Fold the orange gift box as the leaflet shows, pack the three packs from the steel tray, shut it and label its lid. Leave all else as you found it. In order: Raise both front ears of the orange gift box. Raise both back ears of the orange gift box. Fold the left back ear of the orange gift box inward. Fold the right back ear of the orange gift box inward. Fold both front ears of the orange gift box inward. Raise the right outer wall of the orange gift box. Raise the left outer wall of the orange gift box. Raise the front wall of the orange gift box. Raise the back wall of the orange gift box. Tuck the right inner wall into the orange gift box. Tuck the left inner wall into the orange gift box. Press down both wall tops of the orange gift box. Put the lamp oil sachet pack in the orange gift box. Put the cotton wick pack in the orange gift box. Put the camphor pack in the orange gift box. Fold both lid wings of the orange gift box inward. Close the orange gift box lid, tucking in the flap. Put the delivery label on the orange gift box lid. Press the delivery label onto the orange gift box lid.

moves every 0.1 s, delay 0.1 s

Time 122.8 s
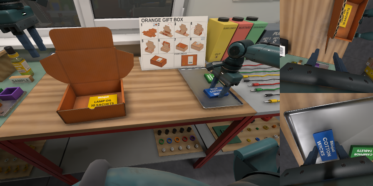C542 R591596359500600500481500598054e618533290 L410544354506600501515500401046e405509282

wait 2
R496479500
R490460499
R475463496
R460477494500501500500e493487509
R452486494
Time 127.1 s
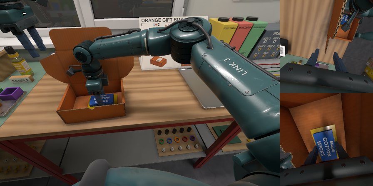C542 R456592342500600500485500599054e527523324 L410544354506600501515500401046e405509282

hold
R500500500
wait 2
R500477500
R502454500
R512451501e515473497
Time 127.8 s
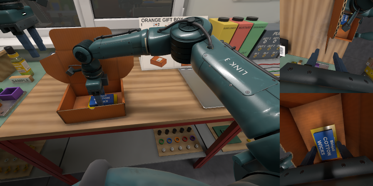C542 R456588342500600500485500599067e528521324 L410544354506600501515500401046e405509281

R525462503500501500500e526476500
R540478505e538484504
R550492505e548492505
R555499505e551496503
R555500505499501499500e550497499
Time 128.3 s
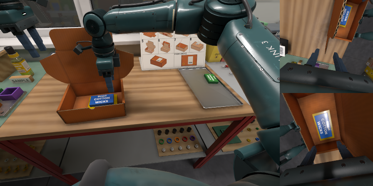C542 R472571343500600500486499599067e545511324 L410544354506600501515500401046e404509282

R555500505
R555500506
R554499507500501499500
R554500509500501498500e542502488
R552501514500501498500e537503487
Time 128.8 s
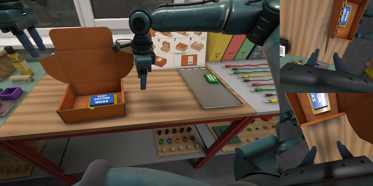C542 R502571347500600500488500599067e573511321 L410544354506600501515500401046e405509282

R551502520500502498506e532506488
R550503523499503497500e527508489
R550503523500503497500e524508489
R550503523500503497500e521507489
R550503523500503497506e518506490
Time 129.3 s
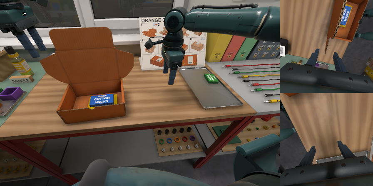C542 R531572357504600500491500600073e590515314 L410544354506600501515500401046e404509282

R550503524500503498500e516507491
R549503524500503498500e513507493
R549503523500503497500e510506494
R550503523501503497505e507505496
R550503523501503497500e504505499
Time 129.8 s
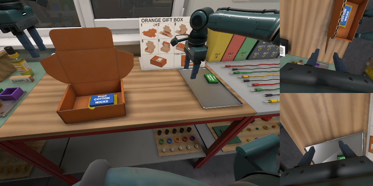C542 R558574370508600499497501600079e598519310 L410544354506600501515500401046e404509281

R550503524501503497500e501504501
R549503523500503498500e497504504
R549503523500503498505e494504505
R546502523501503497500
R541502521501503497500
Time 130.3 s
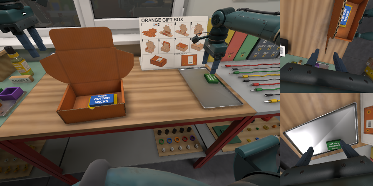C542 R586575383511599499503501600089e598521311 L410544354506600501515500401046e405509282

R527501513
R512501506
hold
R500500501
hold
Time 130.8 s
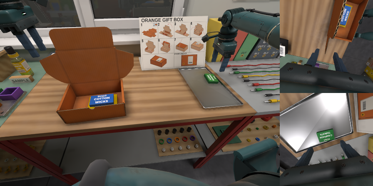C542 R598576389514599499506500600089e594523314 L410544354506600501515500401046e405509282

hold
R499516500
R498532500
R499536500
R499532500
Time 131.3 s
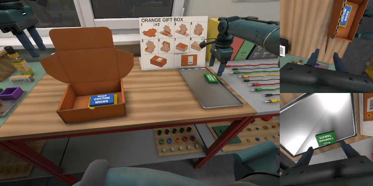C542 R598585389514599499506500600089e594526314 L410544354506600501515500401046e405509281

R499527500e499507501
R500521500
R500510500
hold
hold
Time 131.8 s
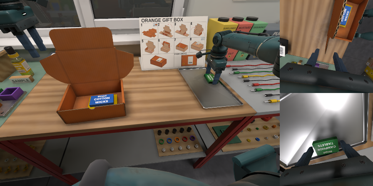C542 R598596389514599499506500600089e594530315 L410544354506600501515500401046e404509282

R500500500500500500497
R500500500
R500500500500500500497
hold
R500500500500500500497
hold
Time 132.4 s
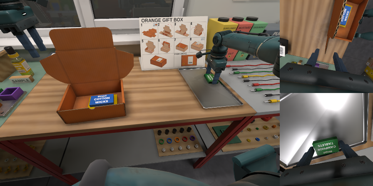C542 R598596389514599499506500600083e594530315 L410544354506600501515500401046e404509282

R500500500500500500497
hold
R500500500500500500497
hold
R500500500500500500497
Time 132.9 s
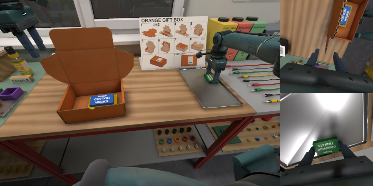C542 R598596389514599499506500600075e594530315 L410544354506600501515500401046e404509282

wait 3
R496479499
R490460496
R475463489500499500500
R462478482500498500500
R455488479500497500500e508488491
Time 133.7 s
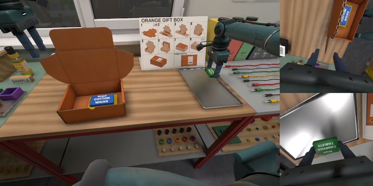C542 R592584387514599499505500600074e597525313 L410544354506600501515500401046e405509282

R453492478500497500500
R453494477499497500500
R452494477499497501500
R452494478500497501500e494492503
R452493478500497500500e490490505
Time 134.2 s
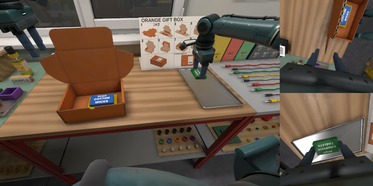C542 R567578374514599500499500600074e599521310 L410544354506600501515500401046e405509282

R452493478499498500500e487492507
R452493477499497501500e485492508
R453493478500497501500e483492509
R453493478500497501500e479491510
R453494478499497500500e476489510
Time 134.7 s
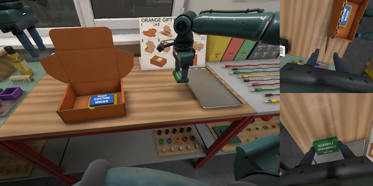C542 R541575362514599501494499600074e591516314 L410544354506600501515500401046e405509282

R453494478499497500500
R452493478
R452494479500498501500
R451495482500497501500e464491509
R450497487e459491508
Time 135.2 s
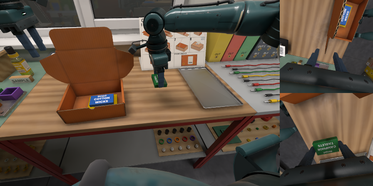C542 R515571350514599502489500599074e576511320 L410544354506600501515500401046e405509282

R449498491500499500500
R448500494500499500500
R447500495
R448500495500499501500e451501500
R448501495e450502496
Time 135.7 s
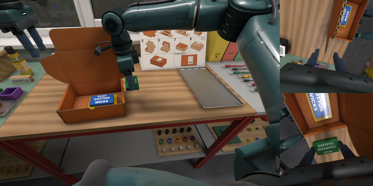C542 R486570345515599502487500599074e550510324 L410544354505600501515500401046e405509282

R449503495501499500500e450506493
R448505495e448511490
R452506496e452511487
R471505497
hold
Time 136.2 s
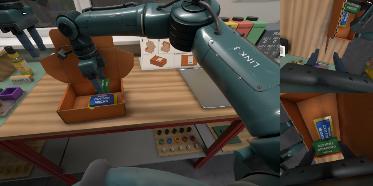C542 R458572342515599502485500599074e522514320 L410544354506600501515500401046e405509282

hold
hold
hold
hold
R500520501
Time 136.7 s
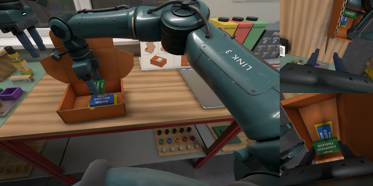C542 R456573342514599502485500599074e520514319 L410544354506600501515500401046e405509282

R500538501
R500536501
R500524500500500501513
R500512499
hold
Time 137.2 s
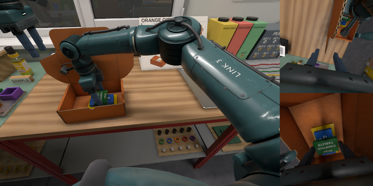C542 R456588342514599502485500599081e520522321 L410544354506600501515500401046e404509282

R500500500
R500500500
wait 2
R500479500e499487497
R501459501500500500497e502477495
R508452501500500501500e511475498
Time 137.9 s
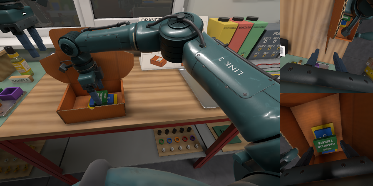C542 R456581342513599502486500599087e520520320 L410544354506600501515500401046e405509281

R517456502499500502500e521477501
R525462503499500503497e531480504
R530465504499500505500e539481505
R534466504499501505497e542482503
R534468504499500505500e540486501
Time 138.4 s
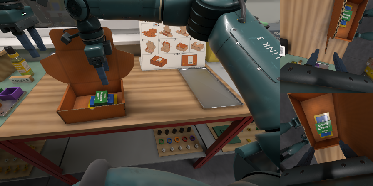C542 R468559344507600502485499599078e534508321 L410544354506600501515500401046e404509282

R533468506498500505497e538489499
R531469509498500505500
R527476521499500504497
R520485534499500503500
R513493541499500502497
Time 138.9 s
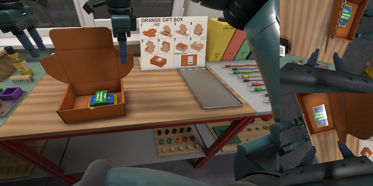C542 R484544351498600500485500599072e553502321 L410544354506600501515500401046e404509282

R508497539500500502500
R504499526501500501497
R502500512
R500501504500500500497
hold
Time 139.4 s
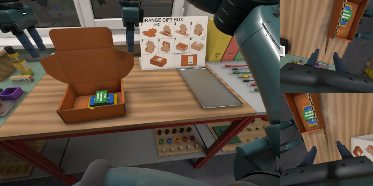C542 R488542365495600499485500599063e549505322 L410544354506600501515500401046e405509282

R500500500500500500497
hold
R500499500501501500497
hold
R500500500500500500497
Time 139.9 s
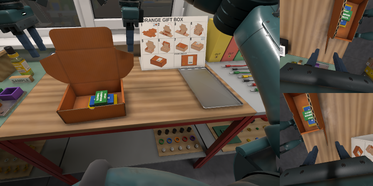C542 R488542365495600500486500599057e549505322 L410544354506600501515500401046e405509282

hold
R500501500500500500497
hold
R500501500500500500495e500497499 L500501500
R500507496503501500500 L500507497503499501500
